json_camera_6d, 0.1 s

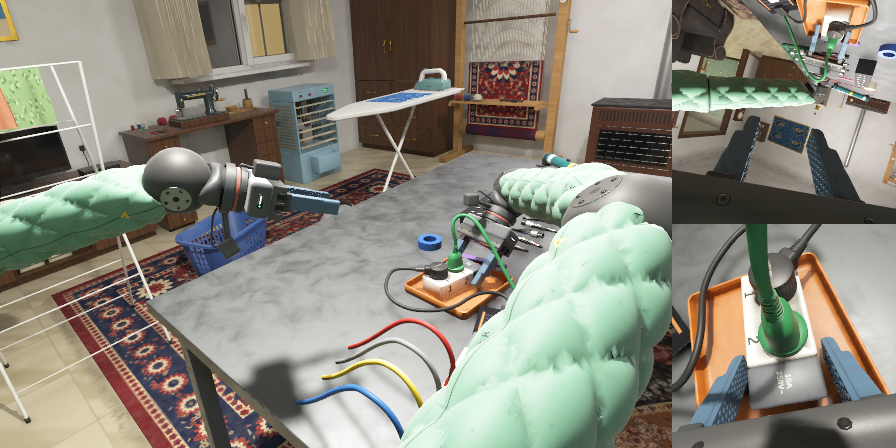R 265 103 887, -54 84 -2, -52 -31 80, 68. L -16 -32 638, 93 12 35, -31 -28 91, 45. Camera 498, -9 -91 -40
{"right": {"position": [0.265, 0.103, 0.887], "rotation": [-0.666, -0.438, -0.603, -0.520, -0.308, 0.797], "gripper": 0.068}, "left": {"position": [-0.016, -0.032, 0.638], "rotation": [-0.205, 0.952, 0.228, -0.306, -0.284, 0.909], "gripper": 0.045}}

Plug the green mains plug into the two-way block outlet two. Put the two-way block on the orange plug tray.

{"right": {"position": [0.267, 0.099, 0.887], "rotation": [-0.665, -0.441, -0.603, -0.519, -0.307, 0.797], "gripper": 0.068}, "left": {"position": [-0.016, -0.033, 0.639], "rotation": [-0.205, 0.952, 0.227, -0.306, -0.283, 0.909], "gripper": 0.045}}
